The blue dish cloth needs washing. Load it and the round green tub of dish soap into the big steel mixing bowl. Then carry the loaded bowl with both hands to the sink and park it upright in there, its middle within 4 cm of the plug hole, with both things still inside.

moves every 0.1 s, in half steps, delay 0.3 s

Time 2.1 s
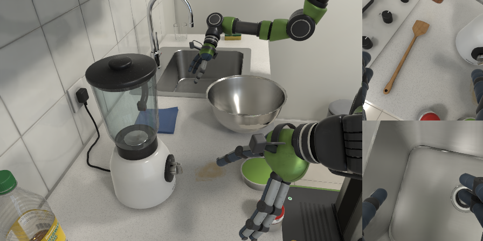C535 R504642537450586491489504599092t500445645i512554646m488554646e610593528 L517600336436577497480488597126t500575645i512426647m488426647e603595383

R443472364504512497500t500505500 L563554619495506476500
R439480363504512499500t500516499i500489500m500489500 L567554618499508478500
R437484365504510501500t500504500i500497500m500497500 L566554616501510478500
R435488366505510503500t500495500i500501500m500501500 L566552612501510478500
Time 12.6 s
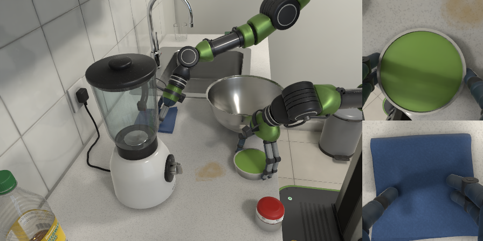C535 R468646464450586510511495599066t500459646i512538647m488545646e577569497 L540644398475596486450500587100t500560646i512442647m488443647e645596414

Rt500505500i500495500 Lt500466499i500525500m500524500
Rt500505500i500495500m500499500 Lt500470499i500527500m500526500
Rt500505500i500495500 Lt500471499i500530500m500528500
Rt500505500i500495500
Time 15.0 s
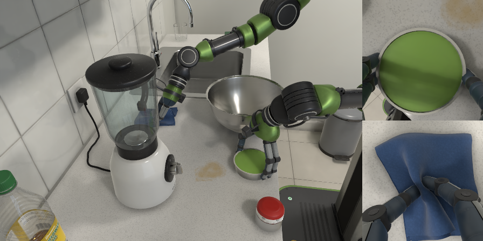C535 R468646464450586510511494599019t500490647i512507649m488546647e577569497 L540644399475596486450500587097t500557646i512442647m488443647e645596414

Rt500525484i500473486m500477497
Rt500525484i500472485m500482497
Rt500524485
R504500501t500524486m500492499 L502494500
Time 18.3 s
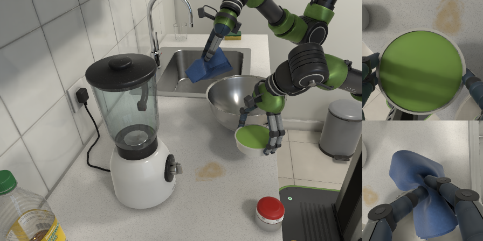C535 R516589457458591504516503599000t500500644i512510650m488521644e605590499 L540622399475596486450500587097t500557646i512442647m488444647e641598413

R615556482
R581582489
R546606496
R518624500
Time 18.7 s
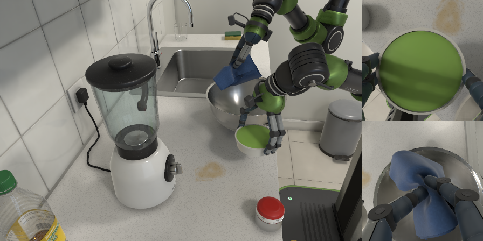C535 R537595453460591508522500598000t500500644i512510650m488521644e620596501 L540622399475596486450500587097t500557646i512442647m488444647e640598413

R504630501
R500628502
R498620502
R498602502
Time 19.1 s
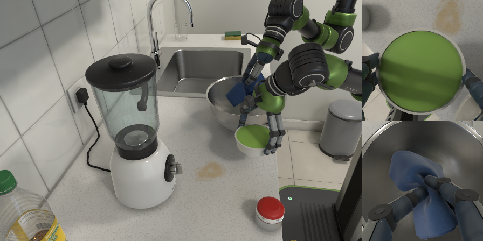C535 R545611452461591509522500598000t500500644i512510650m488521644e633599507 L540622399475596486450500587097t500557646i512442647m488444647e640598413

R500584502
R500554502
hold
hold
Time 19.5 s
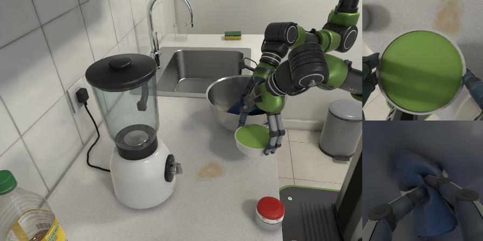C535 R544630452461592509522500598000t500500644i512510650m488521644e639600511 L540622399475596486450500587097t500557646i512442647m488444647e640598413

hold
hold
hold
Rt500523485i500469484m500494498
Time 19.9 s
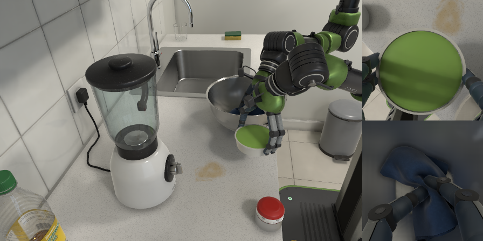C535 R544635452461591509522500598000t500500644i512510650m488521644e640600512 L540622399475596486450500587097t500557646i512442647m488444647e640598413

Rt500509494i500484491m500501500
Rt500478502i500513498m500514502
Rt500461503i500529498m500522503
Rt500455502i500530499m500521502
Ri500526498m500513500
Rt500487498
Ri500507499
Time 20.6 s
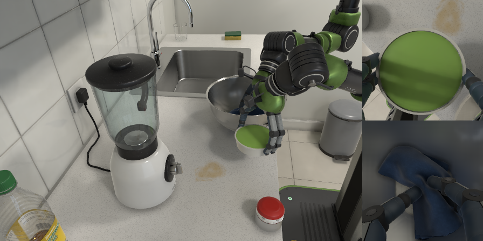C535 R544635452461591509522500598028t500482646i512520648m488533646e640600512 L540622399475596486450500587097t500557646i512442647m488444647e640598413

Ri500502500
R502496502
R502492502 L503492504500502500500
R502470502 L502466516500512500500
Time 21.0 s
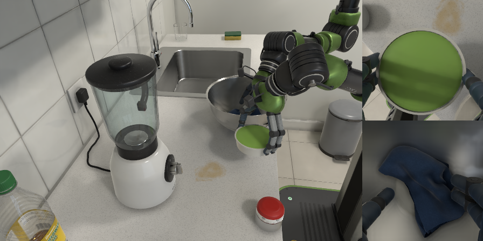C535 R544635452461591509522500598075t500454645i512545647m488546646e640600512 L540622399475596486450500587097t500557646i512442647m488444647e640598413

R505444503 L502436532500524500500
R508412515496500499500 L502414556500536500500
R514394530494498497500 L501412581500544500500
R521390554489496495500 L502430607500544500500
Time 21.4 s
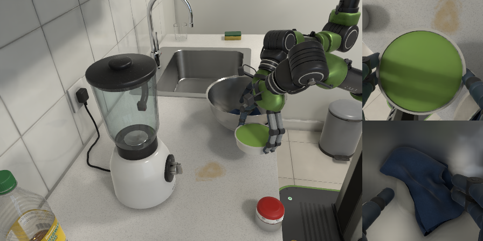C535 R544633452460591509522500598075t500453645i512546647m488546646e640600512 L539620400475596486453500588097t500557646i512442647m488444647e640598413

R531400577490496497500 L507454626500542500500
R540422598490494501500 L511480638500540500500
R546442613493494505500 L516500643502538500500
R549466620495496507500 L517522639502538500500
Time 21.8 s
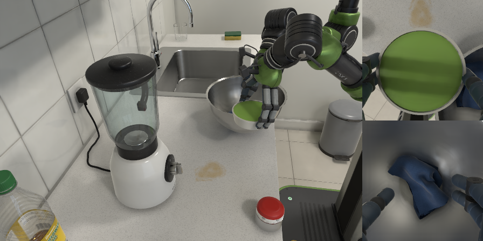C535 R545617457462592504520504598075t500453645i512545647m488546646e639600512 L539608412472596492473501596097t500557646i512442647m488444647e633599409

R549482620497498506500 L520544632502536500500
R545496611501500506500 L520568616502536500500
R540504600505502505500 L520588598502536500500
R534508584507502505500 L518596574502534500500
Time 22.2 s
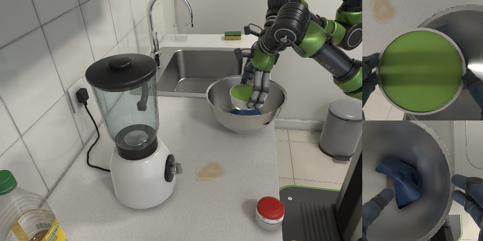C535 R552608474459591499517509598075t500453645i512545647m488546646e648600516 L541608434471596497494501600097t500557646i512442647m488444647e630599406

R527510567507504505500 L516594556502530500500
R520506544 L513584537502524500500
L509574525502516500500
L506564513
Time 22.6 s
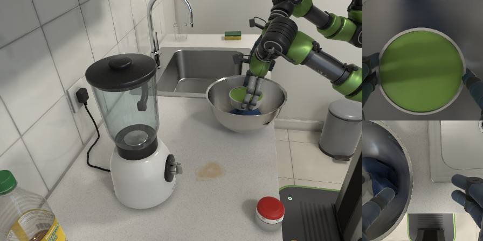C535 R558609490457590500517508598075t500453645i512545647m488546646e660598518 L543621449472596503512501599097t500557646i512442647m488444647e632599403

L505556505
L502550502500502500500
R502500500 L502542500
L502528500
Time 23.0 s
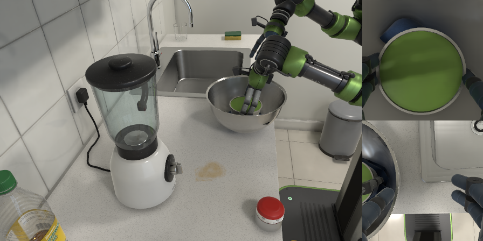C535 R559610494456590502519507598075t500453645i512545647m488546646e665598517 L544632453472596506521500598097t500557646i512442647m488444647e634599402

hold
hold
hold
hold
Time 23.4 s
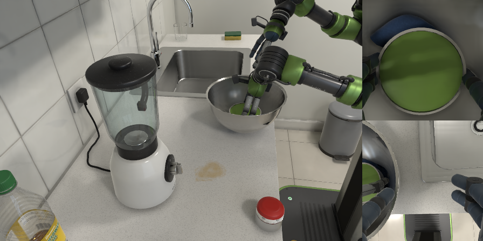C535 R559610494456590502519507598075t500453645i512545647m488546646e665598517 L544639454473596506522500598097t500557646i512442647m488444647e635599402

L502500500
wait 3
R501500494t500509500i500492499m500491500 Lt500485501i500515501m500514501
R498500488t500513500i500488499m500488500 Lt500501500i500500501m500500501
R498502482t500513500i500488500m500488500 L502498500t500501500i500499500m500498500
R495502478t500503500i500498500m500498500 L502492500t500502500i500498500m500497500
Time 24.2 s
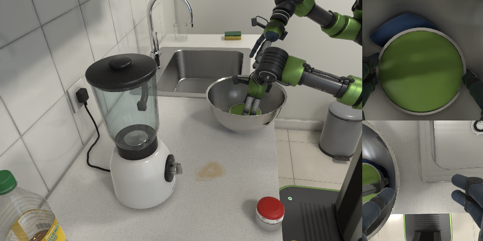C535 R560610494456590502519507598075t500454645i512545647m488546646e665598517 L544640454473596506522500598097t500557645i512442647m488444647e635599401

R495502478t500511498i500491499m500491499 L502470500t500503500i500497500m500497500
R495502478t500502500i500499500m500498500 L502440498t500508500i500493500m500493500
R497502478t500511498i500491499m500491499 L501408490503500504500t500508500i500492500m500493500
R497502478t500498502i500500501m500499501 L499386478503502506500t500504500i500497500m500495499
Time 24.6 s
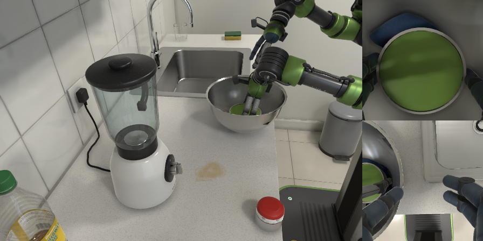C535 R559610491456590502519507598052t500466645i512535646m488535646e664598518 L545639454473596506522500598103t500560645i512439647m488441647e635599401

R497500480t500497501 L498378458506502511500m500499499
R498500482i500502501 L500380439508504513500i500502500
R498500482m500501500 L498404413508502515500
R498500482 L498430395508502515500
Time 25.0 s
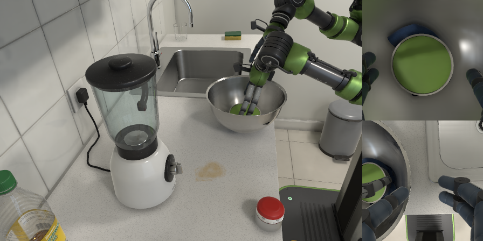C535 R558611488456590502519507598040t500472645i512529646m488529646e663598519 L544626452471595507522499598118t500568645i512432647m488433647e634599402

R498502484 L499464387508502513500
R498502486 L499488391508502511500
R498502488 L499504405
R498500488 L499510421505500505500
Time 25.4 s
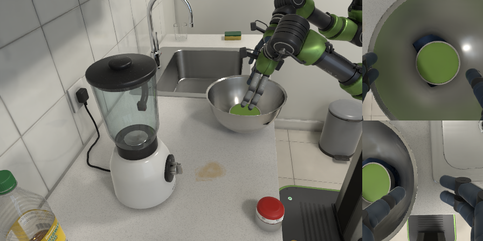C535 R557611485456590502519507598045t500468645i512530647m488530647e661598519 L543611439463592512524496597116t500567645i512434647m488434646e636599405

L499510448503500504500
L500506472
hold
hold
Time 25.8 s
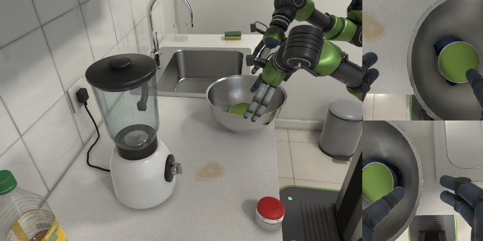C535 R557611483456590502519507598045t500468645i512530647m488531647e660598519 L543611424460590516525494597116t500567645i512434647m488434646e638598410

hold
R491516495t500503500i500497500m500497500 L492516499t500495500i500504500m500505500
R481534493t500504499i500496499m500496499 L482534498t500487500i500511500m500513500
R473548494t500502500i500498500m500498500 L474548500t500487500i500511500m500513500
R471552496t500505499i500496499m500496499 L474552504t500488500i500511500m500513500
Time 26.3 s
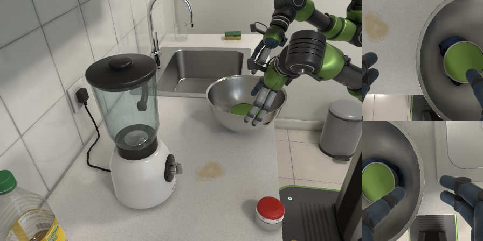C535 R556611483456590502519507598045t500468645i512530647m488531647e660598519 L543611422459590516525494597116t500567645i512434647m488434646e638598411

R476546499t500500501i500501500m500500501 L478546505t500488500i500511500m500513500
R482538500i500501500m500501500 L485538506t500488500i500511500m500513500
R490524501 L491524505t500488500i500511500m500513500
Rt500499500 Lt500488500i500512500m500512500
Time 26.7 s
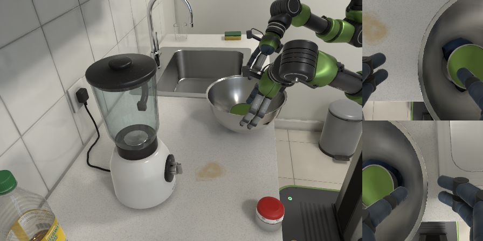C535 R553616482456590502519507598039t500471645i512528646m488528646e659599519 L540616422459590516525494597092t500555645i512444647m488446646e637598410

Lt500488500i500512500m500512500
Lt500495500i500512500m500505500
Lt500495500i500505500m500505500
Lt500496500i500505500
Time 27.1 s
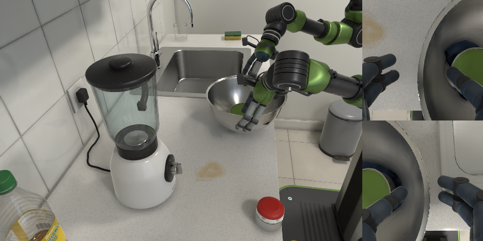C535 R550622482456590502519507598040t500471646i512528646m488528646e658599519 L537622423459590516525494597060t500539645i512459647m488463646e637598410

Lt500493499i500504499m500505500
Rt500504500i500496500m500496500 Lt500496500i500504500
Rt500505500m500495500 Lt500495500i500505500m500505500
Rt500505500i500496500 Lt500496500i500505500m500504500
